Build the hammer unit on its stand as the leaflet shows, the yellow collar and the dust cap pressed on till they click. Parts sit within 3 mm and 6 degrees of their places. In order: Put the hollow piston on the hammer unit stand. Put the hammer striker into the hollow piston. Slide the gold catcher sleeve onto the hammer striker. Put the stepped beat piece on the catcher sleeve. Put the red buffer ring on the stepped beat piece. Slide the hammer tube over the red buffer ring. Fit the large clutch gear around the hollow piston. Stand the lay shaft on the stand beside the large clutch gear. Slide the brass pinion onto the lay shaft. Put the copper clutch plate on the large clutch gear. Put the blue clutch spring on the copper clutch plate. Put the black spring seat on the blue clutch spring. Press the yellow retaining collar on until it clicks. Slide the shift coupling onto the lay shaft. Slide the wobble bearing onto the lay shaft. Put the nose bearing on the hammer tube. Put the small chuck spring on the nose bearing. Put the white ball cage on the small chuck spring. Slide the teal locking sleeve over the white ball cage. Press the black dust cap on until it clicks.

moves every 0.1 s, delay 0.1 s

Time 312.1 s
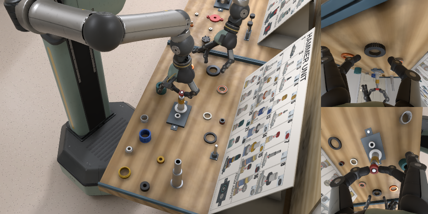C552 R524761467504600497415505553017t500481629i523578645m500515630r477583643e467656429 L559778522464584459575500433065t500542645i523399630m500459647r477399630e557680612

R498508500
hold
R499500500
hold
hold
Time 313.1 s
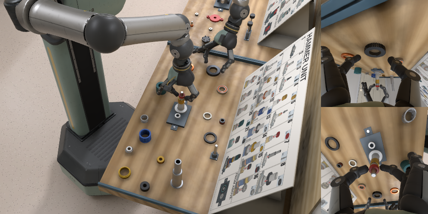C552 R524764467504600497416506553036t500472639i523585641m500526642r477588640e468658429 L559778522464584459575500433065t500542645i523399630m500459647r477399630e557680612

Rt500460503i500513490r500511491
Rm500519497r500508493
Rt500489497m500507498
hold
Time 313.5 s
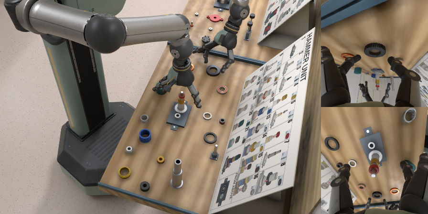C552 R524764467504600497416506553126t500427646i523601630m500572647r477601631e468658429 L559778522464584459575500433065t500542645i523399630m500459647r477399630e557680612

R499499498t500499499m500499500
R498496489t500503499m500495500
R497493477t500507499m500491500
R496491464501500501500t500510500m500490500
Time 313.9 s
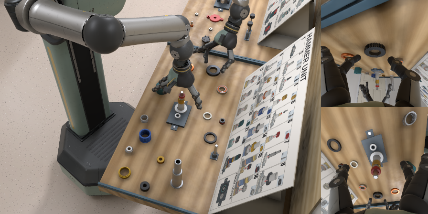C552 R524763463505600497416506553123t500428645i523602629m500569647r477602629e467657428 L559778522464584459575500433065t500542645i523399630m500459647r477399630e557680612

R495489455t500510500m500490500
R495487451t500509500m500490500
R495487452500500501500t500507499m500489499
R495487450501500501500t500506499m500489499
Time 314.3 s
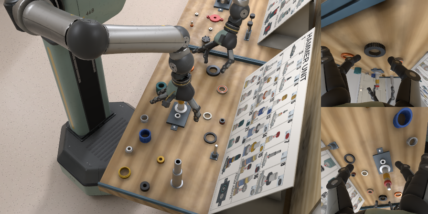C552 R522758444503600498415504553099t500439646i523602629m500557647r477602629e459655420 L559778522464584459575500433065t500542645i523399630m500459647r477399630e557680612

R495487451501500501500t500506500m500489500e485492491
R495487450t500507500m500489500
R495487451500500501500t500508500m500489500
R495487451t500509500m500489500
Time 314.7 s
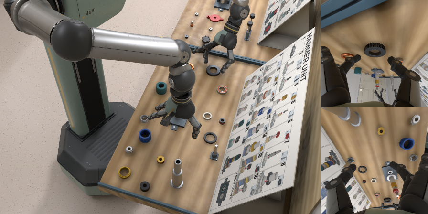C552 R520753422502600499415502553079t500446645i523602629m500543646r477602629e451651415 L559778522464584459575500433065t500542645i523399630m500459647r477399630e557680612

R495487452t500509500m500495500
R495487452500500501500t500509500m500495500
R496488454501500501500t500509500m500496500e503507499
R497490463t500509500m500496500e504508499
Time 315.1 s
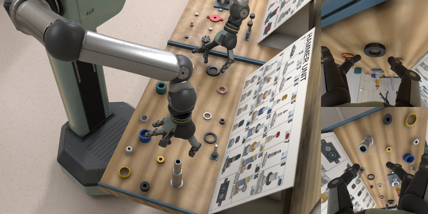C552 R519747401500600500415500553062t500455645i523602629m500535646r477602629e448650414 L559778522464584459575500433065t500542645i523399630m500459647r477399630e557680612

R496494474t500509500
R497496488t500502499i500499501m500495499
R498498497t500505499i500495504m500490498r500496504
Rt500502500i500501500m500500501r500501500
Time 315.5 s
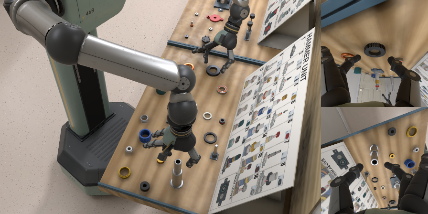C552 R518745391500600500415500553050t500463645i523602630m500530646r477602629e448652413 L559778522464584459575500433065t500542645i523399630m500459647r477399630e557680612

Rt500502500i500501499m500500501
R498501500i500503498m500501501
R498509500t500504500m500495500
R498516499t500508500m500492500
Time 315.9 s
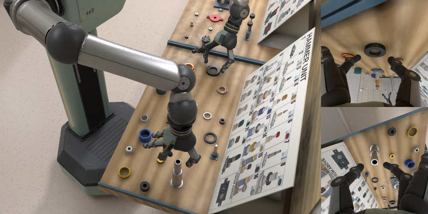C552 R518746391500600500415500553046t500465645i523603629m500529647r477601631e449652413 L559778522464584459575500433065t500542645i523399630m500459647r477399630e557680612

R498517499t500510500m500489500
R499514500t500512500m500488500
R499508500t500512500m500493500
R498502500t500512500m500498500
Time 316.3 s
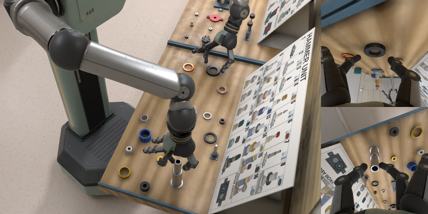C552 R518753391500600500415500553024t500475645i523603629m500517647r477601631e449656412 L559778522464584459575500433065t500542645i523399630m500459647r477399630e557680612

Rt500501499m500496498
Rt500504497i500497502m500487494r500499500
R499499500t500509495i500495505m500475489r500496503
R499498501t500515493i500494505m500474487r500494505
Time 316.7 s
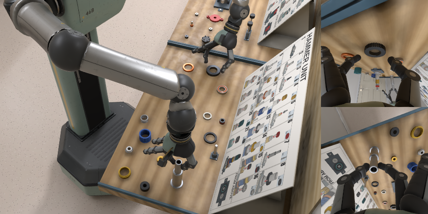C552 R518753391500600500415500553016t500480644i523601631m500514645r477599632e449656412 L559778522464584459575500433065t500542645i523399630m500459647r477399630e557680612

R499491504i500494505m500477489r500495504
R499484510t500518493i500494505m500476489r500496503
R500478521i500493505r500496502
R501474532i500493505m500476488r500497502
